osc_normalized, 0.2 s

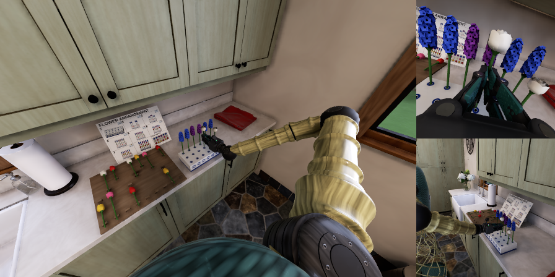R 756 -415 166, 98 13 -14, 13 -99 0, 5. Base. Camera 123 -47 769, 65 -41 -64, -53 -85 0

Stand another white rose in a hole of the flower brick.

[0.013, -0.020, -0.005, -0.003, -0.006, 0.003, 1.00, 0.000, 0.000, 0.000]
